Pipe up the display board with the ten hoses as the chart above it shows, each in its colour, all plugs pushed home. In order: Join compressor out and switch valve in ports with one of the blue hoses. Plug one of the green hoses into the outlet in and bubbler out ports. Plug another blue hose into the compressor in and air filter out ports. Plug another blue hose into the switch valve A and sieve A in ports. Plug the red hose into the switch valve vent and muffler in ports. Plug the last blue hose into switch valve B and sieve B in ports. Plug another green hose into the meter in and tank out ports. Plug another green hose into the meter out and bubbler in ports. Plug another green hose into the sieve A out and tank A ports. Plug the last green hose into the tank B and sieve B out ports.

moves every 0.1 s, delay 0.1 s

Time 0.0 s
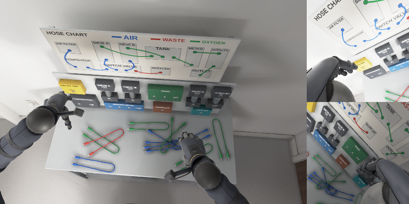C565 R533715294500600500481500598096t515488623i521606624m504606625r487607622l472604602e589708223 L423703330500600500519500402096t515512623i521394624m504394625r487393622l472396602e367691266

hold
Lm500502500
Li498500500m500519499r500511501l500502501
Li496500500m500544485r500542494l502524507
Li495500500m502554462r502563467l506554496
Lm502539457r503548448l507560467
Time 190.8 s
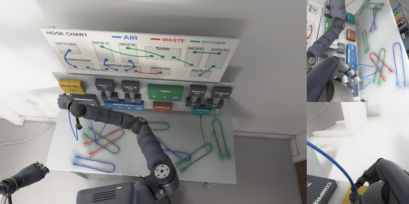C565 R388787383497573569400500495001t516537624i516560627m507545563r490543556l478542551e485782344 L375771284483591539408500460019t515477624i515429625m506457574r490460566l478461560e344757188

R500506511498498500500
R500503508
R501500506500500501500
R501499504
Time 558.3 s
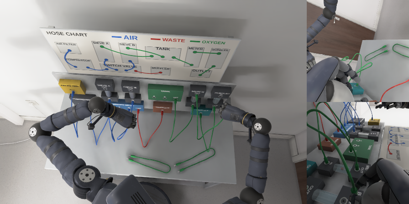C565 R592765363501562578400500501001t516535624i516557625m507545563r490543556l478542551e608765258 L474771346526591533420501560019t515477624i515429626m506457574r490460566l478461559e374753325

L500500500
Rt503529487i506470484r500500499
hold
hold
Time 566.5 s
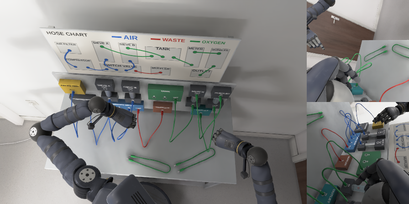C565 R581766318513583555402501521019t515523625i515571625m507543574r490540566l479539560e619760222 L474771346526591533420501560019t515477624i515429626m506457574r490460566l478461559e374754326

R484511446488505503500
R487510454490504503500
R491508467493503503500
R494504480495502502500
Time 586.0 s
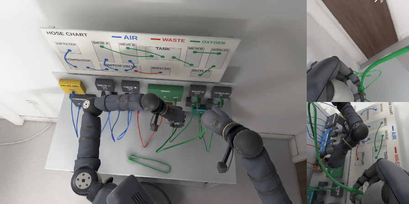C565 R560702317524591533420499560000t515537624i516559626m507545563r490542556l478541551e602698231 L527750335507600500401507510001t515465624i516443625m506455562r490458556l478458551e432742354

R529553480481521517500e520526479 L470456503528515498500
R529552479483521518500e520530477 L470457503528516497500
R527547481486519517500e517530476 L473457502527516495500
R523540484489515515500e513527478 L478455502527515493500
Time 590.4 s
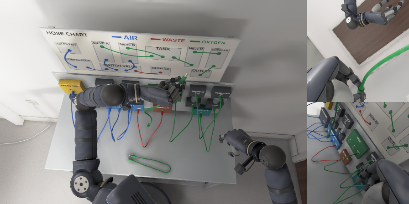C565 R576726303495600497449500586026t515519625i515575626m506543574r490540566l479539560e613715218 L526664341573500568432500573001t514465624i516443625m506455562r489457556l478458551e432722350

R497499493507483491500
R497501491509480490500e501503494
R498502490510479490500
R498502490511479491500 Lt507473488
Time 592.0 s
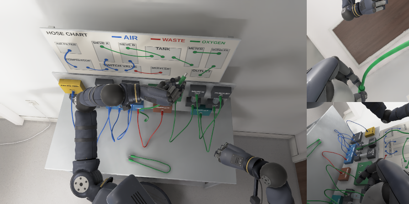C565 R575727296512591540404500529026t515519625i515575626m506543574r490540566l479539560e615724210 L526664341573500568432500573001t517465624i516443625m506455562r489457556l478458551e432722350

hold
hold
hold
Lt502473488
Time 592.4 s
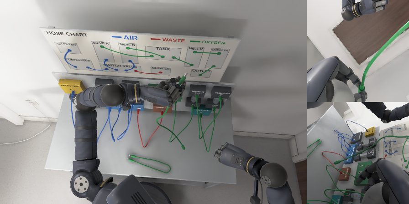C565 R575727296512591540404500529026t515519625i515575626m506543574r490540566l479539560e615724210 L526664341573500568432500573001t517465624i516443625m506455562r489457556l478458551e432722350

hold
hold
hold
hold
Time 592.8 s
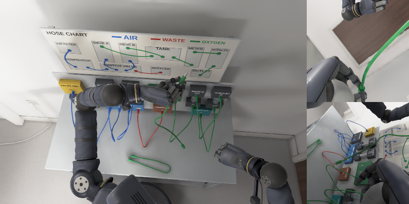C565 R575727296512591540404500529026t515519625i515575626m506543574r490540566l479539560e615724210 L526664341573500568432500573001t517465624i516443625m506455562r489457556l478458551e432722350

hold
hold
hold
hold
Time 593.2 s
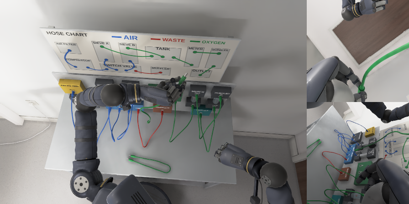C565 R575727296512591540404500529026t515519625i515575626m506543574r490540566l479539560e615724210 L526664341573500568432500573001t517465624i516443625m506455562r489457556l478458551e432722350

hold
hold
hold
hold
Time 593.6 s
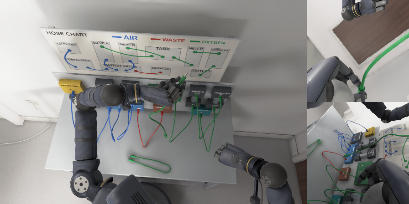C565 R575727296512591540404500529026t515519625i515575626m506543574r490540566l479539560e615724210 L526664341573500568432500573001t517465624i516443625m506455562r489457556l478458551e432722350

hold
hold
hold
hold
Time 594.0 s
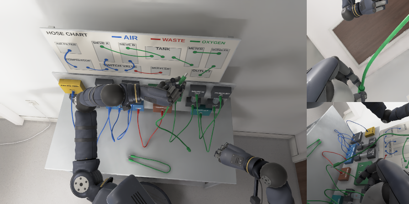C565 R575727296512591540404500529026t515519625i515575626m506543574r490540566l479539560e615724210 L526664341573500568432500573001t517465624i516443625m506455562r489457556l478458551e432722350

hold
hold
hold
hold
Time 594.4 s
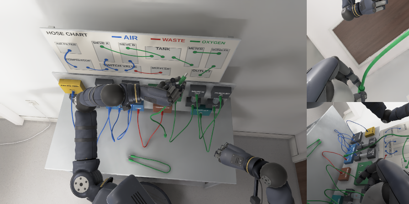C565 R575727296512591540404500529026t515519625i515575626m506543574r490540566l479539560e615724210 L526664341573500568432500573001t517465624i516443625m506455562r489457556l478458551e432722350

hold
hold
hold
hold
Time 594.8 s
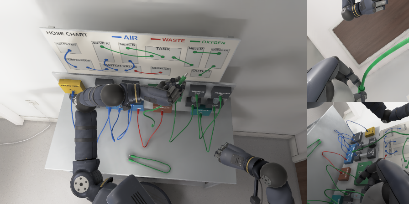C565 R575727296512591540404500529026t515519625i515575626m506543574r490540566l479539560e615724210 L526664341573500568432500573001t516465624i516443625m506455562r489457556l478458551e432722350

hold
hold
hold
hold
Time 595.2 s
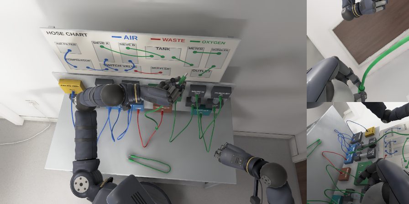C565 R575727296512591540404500529026t515519625i515575626m506543574r490540566l479539560e615724210 L526664341573500568432500573001t516465624i516443625m506455562r489457556l478458551e432722350

hold
hold
hold
Lt502473488
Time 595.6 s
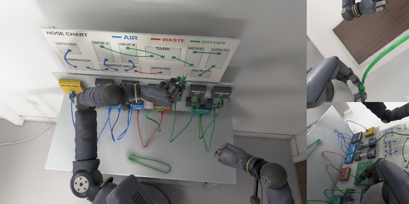C565 R575727296512591540404500529026t515519625i515575626m506543574r490540566l479539560e615724210 L526664341573500568432500573001t516465624i516443625m506455562r489457556l478458551e432722350

hold
hold
hold
hold
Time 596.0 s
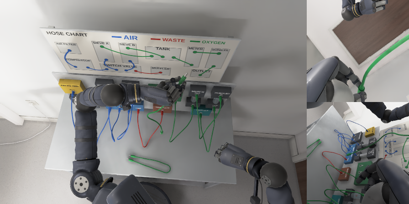C565 R575727296512591540404500529026t515519625i515575626m506543574r490540566l479539560e615724210 L526664341573500568432500573001t516465624i516443625m506455562r489457556l478458551e432722350

hold
hold
hold
hold
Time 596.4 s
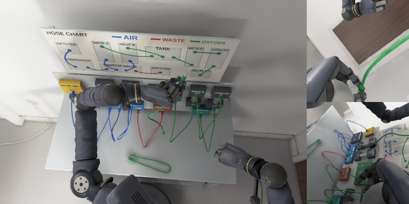C565 R575727296512591540404500529026t515519625i515575626m506543574r490540566l479539560e615724210 L526664341573500568432500573001t516465624i516443625m506455562r489457556l478458551e432722350

hold
hold
hold
hold
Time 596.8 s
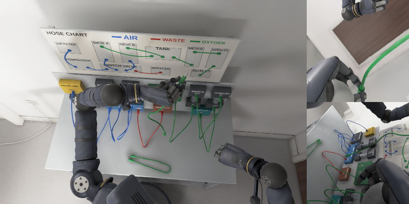C565 R575727296512591540404500529026t515519625i515575626m506543574r490540566l479539560e615724210 L526664341573500568432500573001t515465624i516443625m506455562r489457556l478458551e432722350

hold
hold
hold
hold
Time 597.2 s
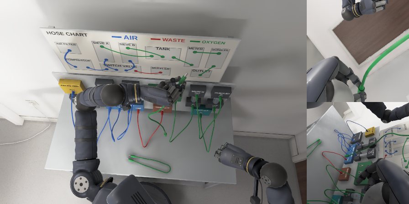C565 R575727296512591540404500529026t515519625i515575626m506543574r490540566l479539560e615724210 L526664341573500568432500573001t515465624i516443625m506455562r489457556l478458551e432722350

hold
hold
hold
hold
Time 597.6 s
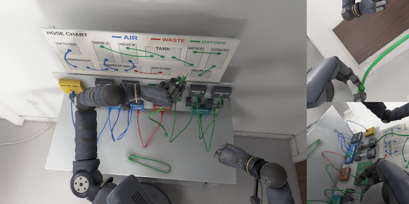C565 R575727296512591540404500529026t515519625i515575626m506543574r490540566l479539560e615724210 L526664341573500568432500573001t515465624i516443625m506455562r489457556l478458551e432722350

hold
hold
hold
hold
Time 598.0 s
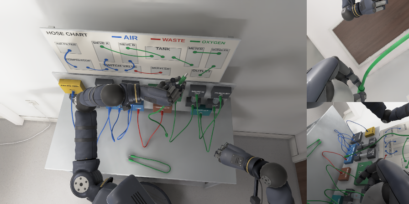C565 R575727296512591540404500529026t515519625i515575626m506543574r490540566l479539560e615724210 L526664341573500568432500573001t515465624i516443625m506455562r489457556l478458551e432722350

hold
hold
hold
hold
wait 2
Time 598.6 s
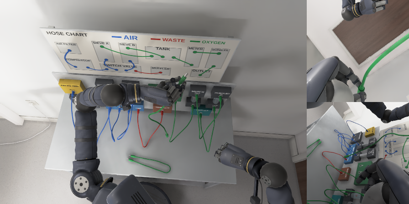C565 R575727296512591540404500529026t515519625i515575626m506543574r490540566l479539560e615724210 L526664341573500568432500573001t515465624i516443625m506455562r489457556l478458551e432722350

hold
hold
R496504504498501501500t500501500i500498500e499496503
R490509510494503501500t501508499i501492499m500500499r500500499l500500499e498490509
R482515518489505502500t500503500i500497500m500501500r500500501l500501500
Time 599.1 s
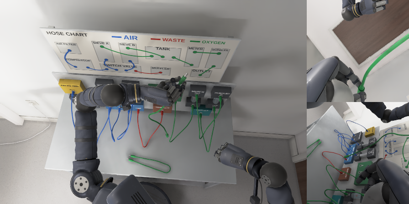C565 R574728296512591539405500530025t515519625i515575626m506543574r490540566l479539560e615724210 L526664341573500568432500573001t515465624i516443625m506455562r489457556l478458551e432722350

R476521525485508504500t501509498i501491498m500500499r500500499l500500499
R470528532481510506500t500498500i500502500m500500501r500500501l500500501
R466533536479512507500e491483549 Lt505473489
R464535538479513509500t499496501e488486552
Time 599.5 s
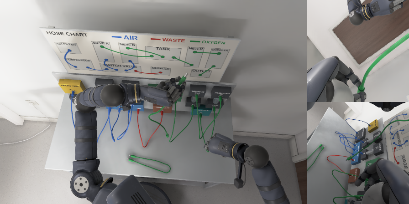C565 R563739307509599513409503542017t516524624i516569625m506543574r490540566l479539559e612715229 L526664341573500568432500573001t515465624i516443625m506455562r489457556l478458551e432722350

R464535537479513510500e486492553
R465535536479513511500r500500499e485500552
R466535536480513511500e484507551
R467536536481514512500e483513549
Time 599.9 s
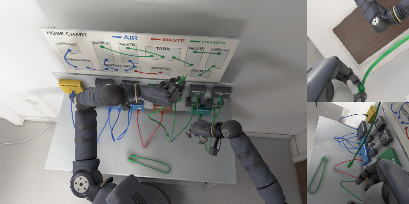C565 R547754322494598480418506557021t515522624i515572625m506543575r490540566l479539560e606714253 L526664341573500568432500573001t516466624i516443625m506455562r489457556l478458551e432722350

R468536534482514513500e485523546
R470532527484512512500e489530538
R472528519488510510500e493532528
R476521508492507508500e497527516
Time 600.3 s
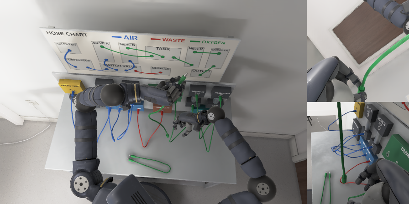C565 R532768334472587458428510569021t515522624i515572625m506543575r490540566l479539560e600726269 L526664341573500568432500573001t516466624i516443625m506455562r489457556l478458551e432722350

R480515498496504505500e500517506
R484510491499502502500
R487506489
R491504492
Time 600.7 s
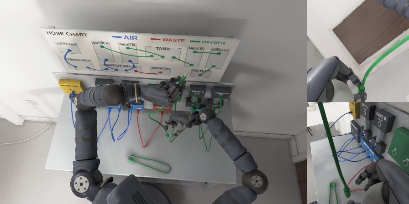C565 R523775333465582455431510572021t515522624i515572625m506543575r490540566l479539560e600730271 L526664341573500568432500573001t516466624i516443625m506455562r489457556l478458551e432722350

R494503495
hold
R500500499
hold
